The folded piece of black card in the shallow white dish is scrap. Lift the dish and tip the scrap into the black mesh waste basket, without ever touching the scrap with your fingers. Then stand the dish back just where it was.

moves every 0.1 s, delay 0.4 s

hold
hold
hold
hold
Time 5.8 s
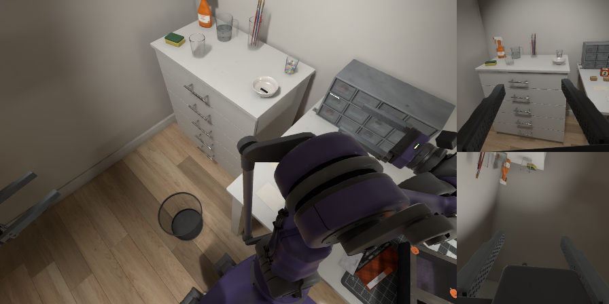C557 R573596343437507577424515437080e523549276 L392610308553507585585498447080e439554221

hold
hold
hold
hold
hold
R500500500
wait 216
R500503500 L500504499
R501510499e500510499 L501511499e501511499
R501518499e500520498 L501520499e503521498
R502525499e500526498 L502525499e503527498
R501524499500500500500e501524499 L501522499500500500500e501525499
R498523501e500522499 L499522501e501523499
R498520502e499521499 L498520502e501522499
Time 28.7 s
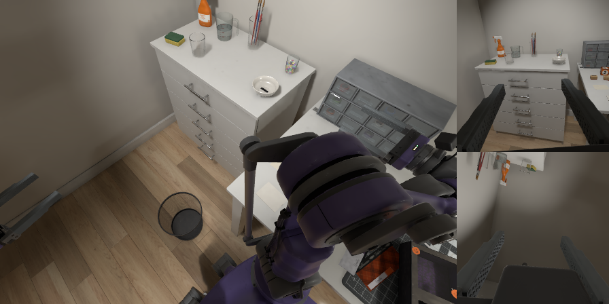C557 R573599342437507577424515437080e525551275 L392614307553507585585497447080e440557221

R499517501e498521499 L499516501e502521499
R500512500e496519498 L500511500e504518498
R500505500
L499500501
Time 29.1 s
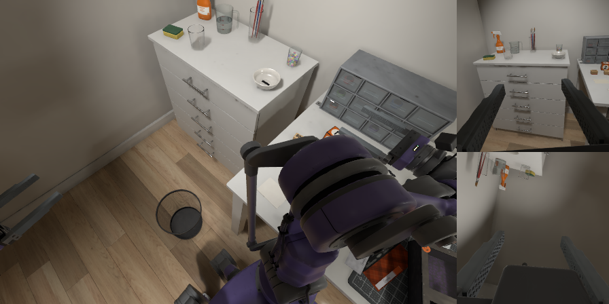C557 R576602340437508577424515436080e528554272 L395617304552507585585497448080e444560217

hold
hold
hold
hold
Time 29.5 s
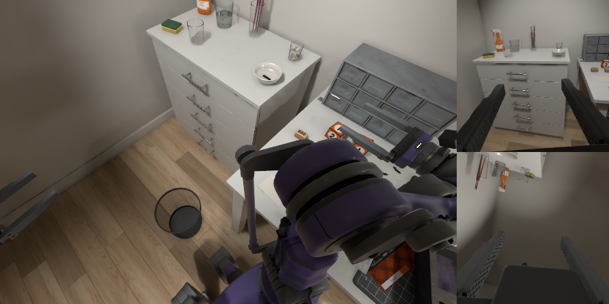C558 R574599338436507576425515435080e526553269 L394613300551507586586497449080e445559213

hold
hold
hold
hold
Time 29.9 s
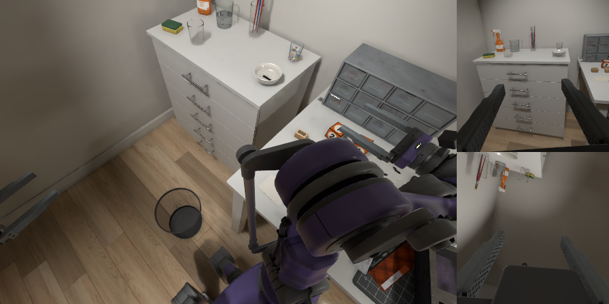C558 R574600338436507576425515435080e526554269 L394614300551507586586497449080e445560213

hold
hold
R499501504501499498500
R497503509501497495500
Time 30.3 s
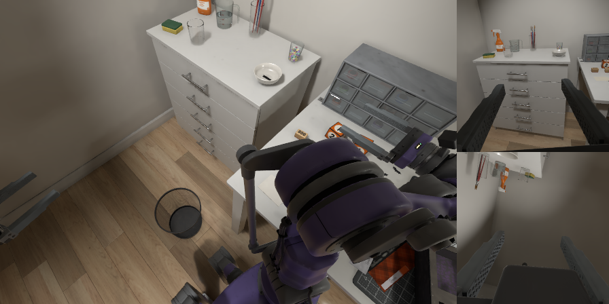C558 R574600338436507576425515435080e526554269 L394614300551507586586497449080e445560213

R496505516501495492500
R495507520502494489500
R493508525502493486500
R493509528503492484500
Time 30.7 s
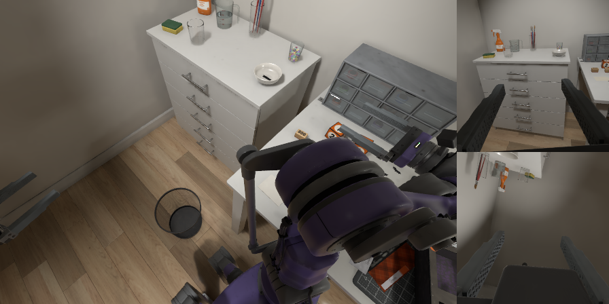C558 R574600339435508576426517435080e526554269 L394614300551507586586497449080e445560213

R493509530503491484500
R493510530503491484500
R493510530502491483500
R494510530503491483500
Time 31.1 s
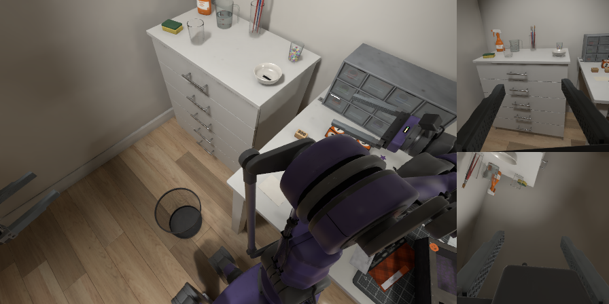C558 R571603350430520568440534428080e529554270 L394614299551507586586497449080e445560213

R494510530503491483500
R494510530503492483500
R494509530503492483500
R494509529503491483500
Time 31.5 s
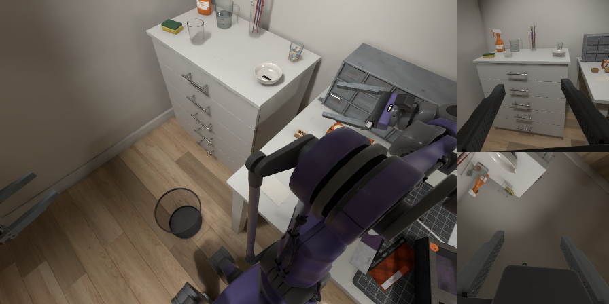C558 R568607361427533560458548423080e531554273 L394614299551507586586497449080e445560213

R494510530503491483500
R495510530503492484500
R495509530503492484500
R495509530503491483482
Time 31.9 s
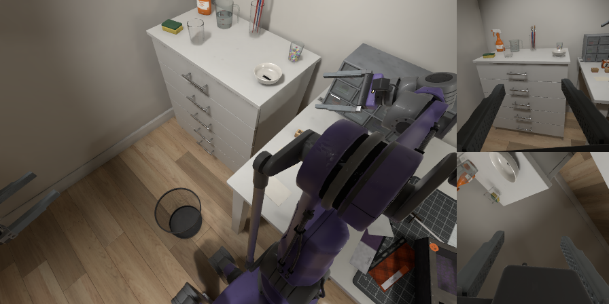C558 R566611374430548552482559421080e533554276 L394614299551507586586497449080e445560213

R495510531503491483500
R495510531503491483467
R495509530503492483500
R495509530503492484481
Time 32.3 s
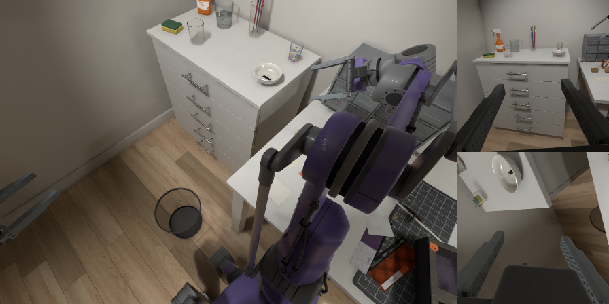C558 R563615387436562546507564423080e536556281 L394614299551507586586497449080e445560213

R495509531503491484500
R496510531503491483500
R496510531503491483500
R496509531503491483500
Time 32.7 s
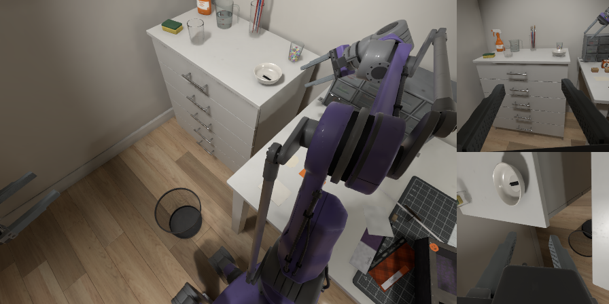C558 R561620401449576541536561430032e538558289 L394614299551507586586497449080e445560213

R496510531503492483500
R496511530503492484500
R495510528503492485500
R496511525503493486500
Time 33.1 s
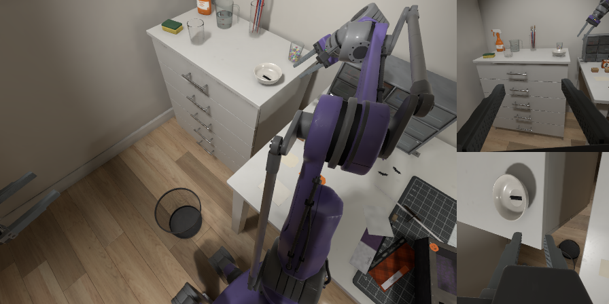C558 R559624415464585538559552439031e539562297 L394614299551507586586497449080e445560213

R496513521502495490500
R495515517502497494500
R496515512501498497500
R497512506
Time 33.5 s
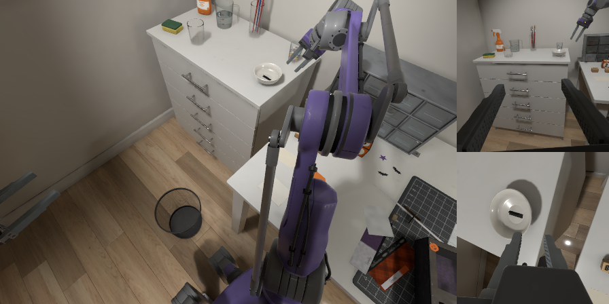C558 R557629427479590538576539449031e538566304 L394614299551507586586497449080e445560213

R498507502
hold
hold
R500500500
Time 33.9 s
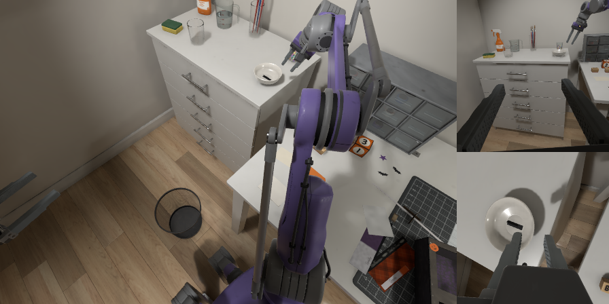C558 R555635432483591538580536452031e538569308 L394614299551507586586497449080e445560213

hold
hold
hold
hold
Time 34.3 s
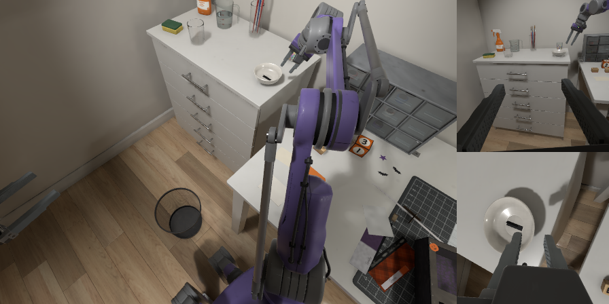C558 R555635432483591539580536452031e538569308 L394614300551507586586497449080e445560213

hold
hold
hold
hold
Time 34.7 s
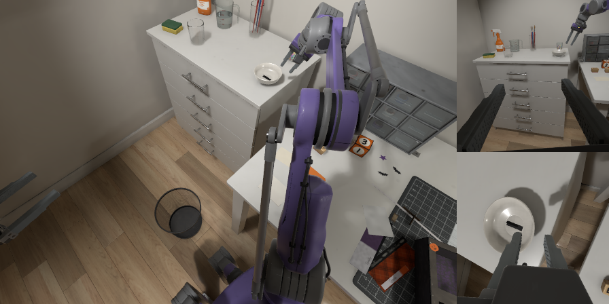C558 R555635432483591539580536452031e538569308 L394614300551507586586497449080e445560213

hold
hold
hold
hold
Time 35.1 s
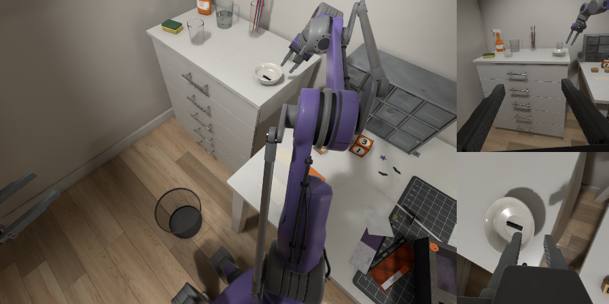C558 R555635432483591539580536452031e538569308 L394614300551507586586497449080e445560213

hold
hold
hold
hold
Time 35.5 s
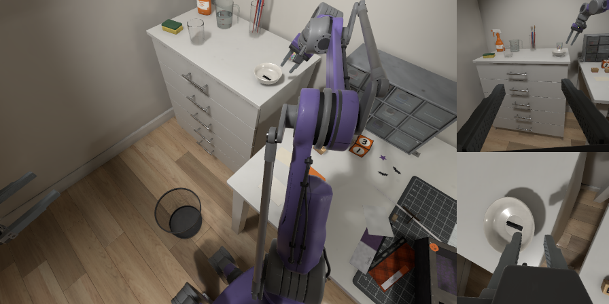C558 R555635432483591539580536452031e538569308 L394614300551507586586497449080e445560213

hold
hold
hold
hold
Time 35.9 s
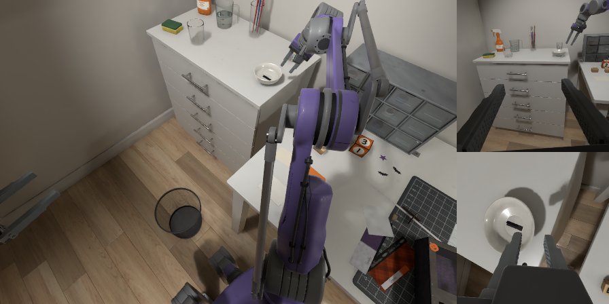C558 R555635432483591539580536452031e538569308 L394614300551507586586497449080e445560213

hold
hold
hold
hold
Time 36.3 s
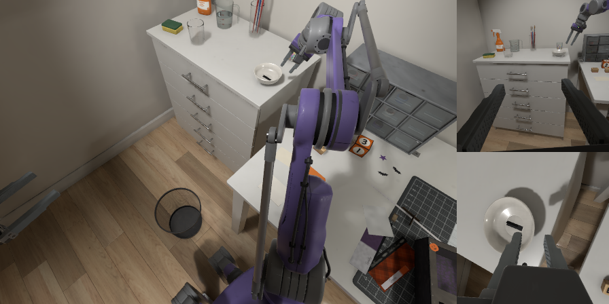C558 R555635432483591539580536452031e538569308 L394614300551507586586497449080e445560213

hold
hold
hold
hold
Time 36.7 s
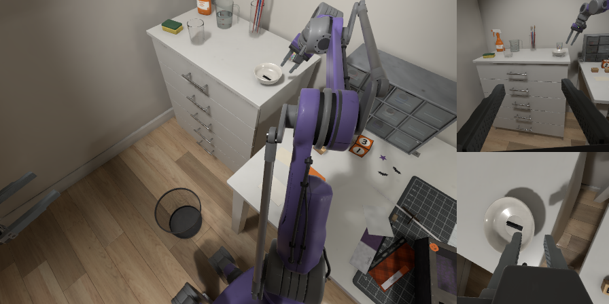C558 R555635432483591539580536452031e538569308 L394614300551507586586497449080e445560213

hold
hold
hold
hold
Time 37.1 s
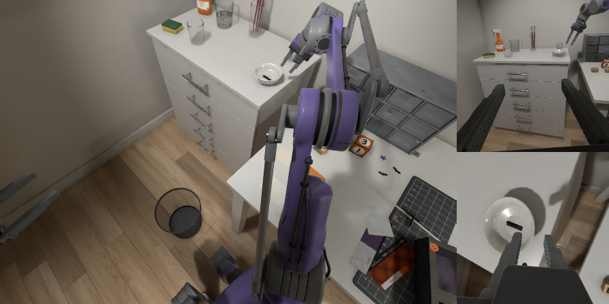C558 R555635432483591539580536452031e538569308 L394614300551507586586497449080e445560213

hold
hold
hold
hold
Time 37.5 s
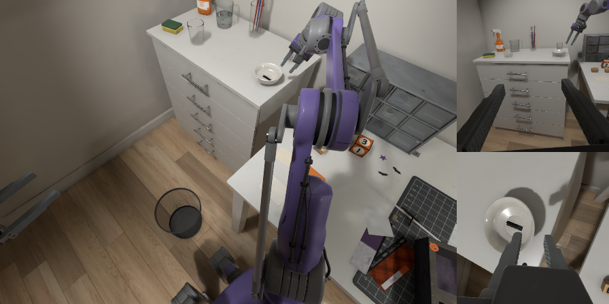C558 R555635432483591539580536452031e538569308 L394614300551507586586497449080e445560213

hold
hold
hold
hold
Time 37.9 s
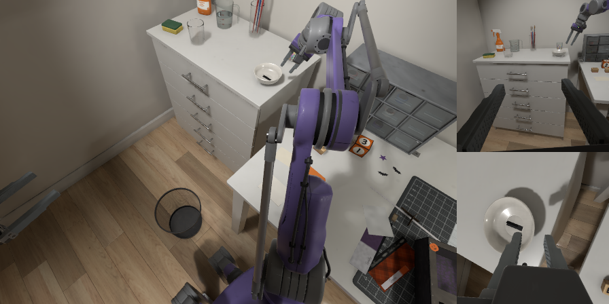C558 R555635432483591539580536452031e538569308 L394614300551507586586497449080e445560213

hold
hold
hold
hold
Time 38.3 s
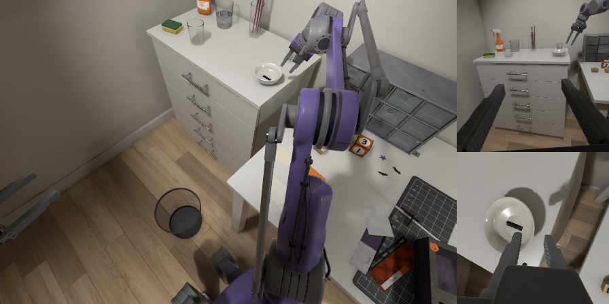C558 R555635432483591539580536452031e538569308 L394614300551507586586497449080e445560213

hold
hold
hold
hold
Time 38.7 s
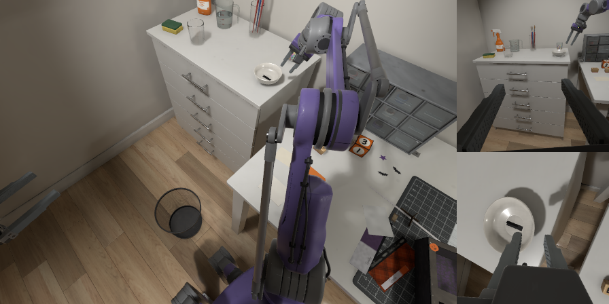C558 R555635432483591539580536452031e538569308 L394614300551507586586497449080e445560213

hold
hold
hold
hold
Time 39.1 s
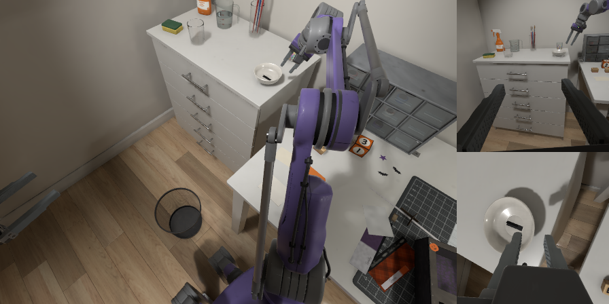C558 R555635432483591539580536452031e538569308 L394614300551507586586497449080e445560213

hold
hold
hold
hold
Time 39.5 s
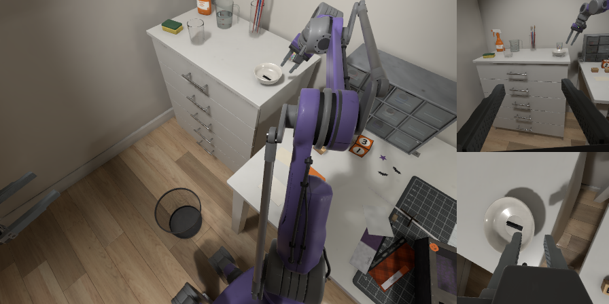C558 R555635432483591539580536452031e538569308 L394614300551507586586497449080e445560213

hold
hold
hold
hold
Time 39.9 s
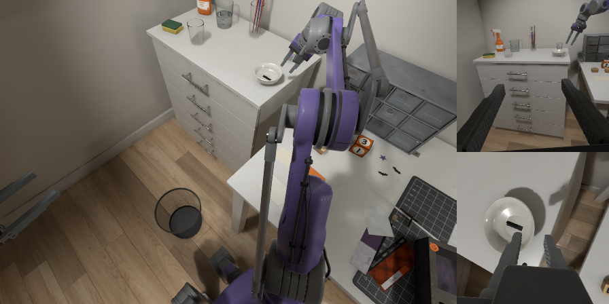C558 R555635432483591539580536452031e538569308 L394614300551507586586497449080e445560213

hold
hold
hold
hold
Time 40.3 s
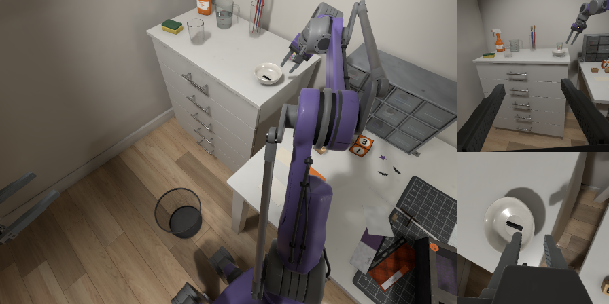C558 R555635432483591539580536452031e538569308 L394614300551507586586497449080e445560213

hold
hold
hold
hold
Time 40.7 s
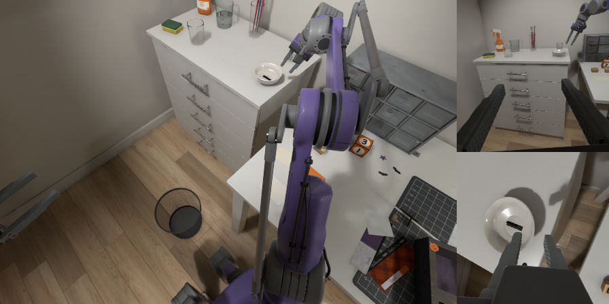C558 R555635432483591539580536452031e538569308 L394614300551507586586497449080e445560213

hold
R498507502
R496515504
R494523506
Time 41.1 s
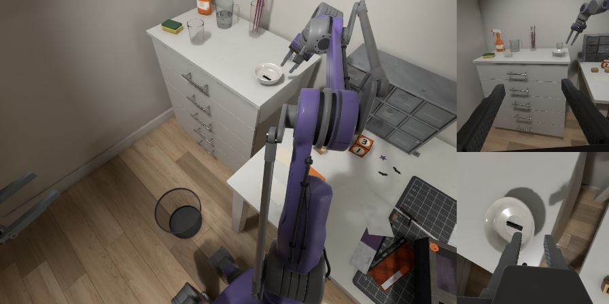C558 R555635432483591539580536452031e538569308 L394614300551507586586497449080e445560213

R493527507
R493525508
R494521507
R496516505
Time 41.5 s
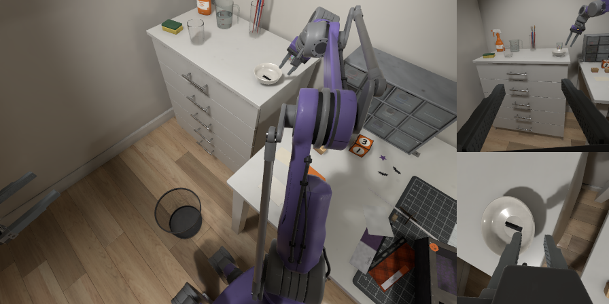C558 R554641434483591539580536452031e537570310 L394614300551507586586497449080e445560213

R497512503
hold
hold
R500500500500500500469
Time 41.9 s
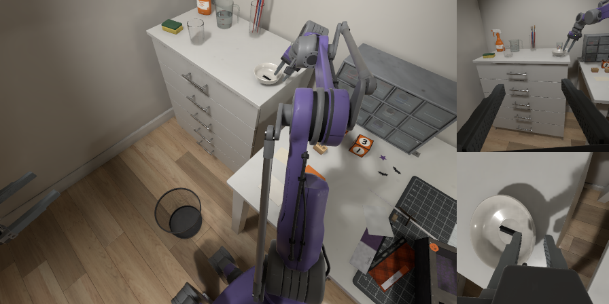C558 R551650437483591539580536452031e537573313 L394614299551507586586497449080e445560213

hold
hold
hold
hold
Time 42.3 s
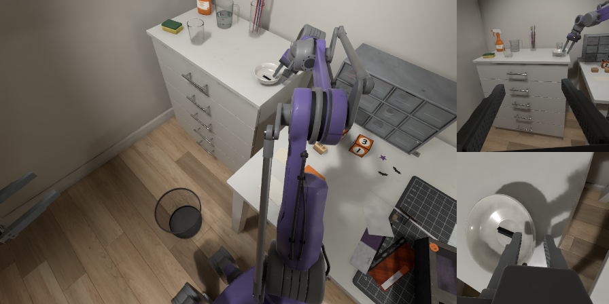C558 R551652437483591539580536452031e537573314 L394614299551507586586497449080e445560213

hold
hold
hold
hold
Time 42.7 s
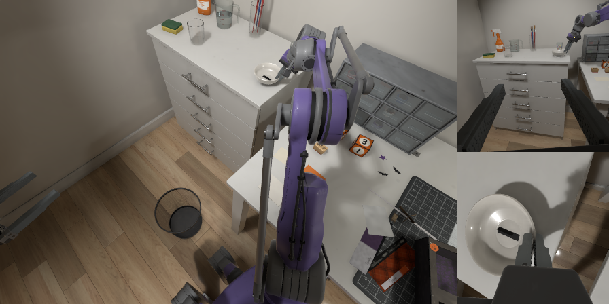C558 R551652437483591539580536452003e537573314 L394614299551507586586497449080e445560213

hold
hold
hold
hold
